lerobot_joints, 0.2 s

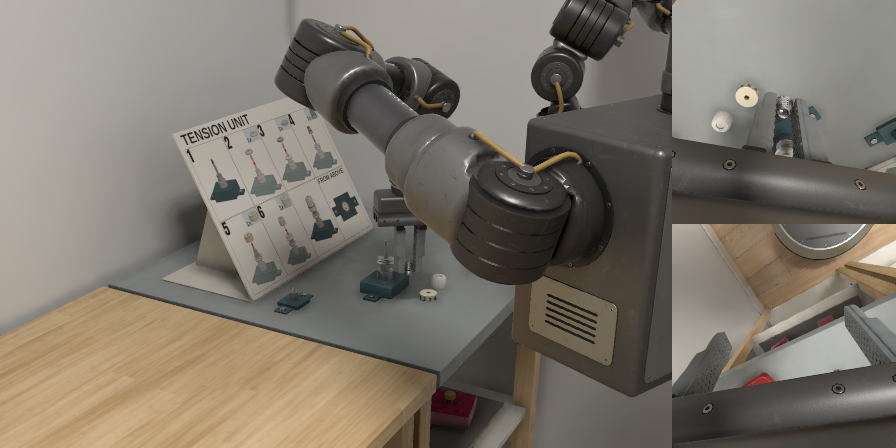R joints 125 16 -93 139 -69 35 -148, 306 -124 191, -10 -10 -99, -10 99 -9, 110. L joints 107 0 -109 92 -71 17 153, 503 10 76, 0 0 -100, 47 88 0, 16. Torso joints 685. Camera -559 951 637, 76 -57 -33, -60 -80 1
{"right_j1.pos": 125.0, "right_j2.pos": 15.8, "right_j3.pos": -93.0, "right_j4.pos": 139.0, "right_j5.pos": -68.8, "right_j6.pos": 34.8, "right_j7.pos": -148.4, "right_grip.pos": 100, "left_j1.pos": 107.3, "left_j2.pos": 0.0, "left_j3.pos": -108.9, "left_j4.pos": 91.6, "left_j5.pos": -70.6, "left_j6.pos": 16.6, "left_j7.pos": 153.4, "left_grip.pos": 15, "t1.pos": 685.2}

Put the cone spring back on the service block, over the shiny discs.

{"right_j1.pos": 125.0, "right_j2.pos": 15.8, "right_j3.pos": -93.0, "right_j4.pos": 139.0, "right_j5.pos": -68.9, "right_j6.pos": 34.8, "right_j7.pos": -148.5, "right_grip.pos": 100, "left_j1.pos": 111.1, "left_j2.pos": -2.6, "left_j3.pos": -110.6, "left_j4.pos": 82.1, "left_j5.pos": -71.4, "left_j6.pos": 23.8, "left_j7.pos": 146.6, "left_grip.pos": 12, "t1.pos": 684.6}
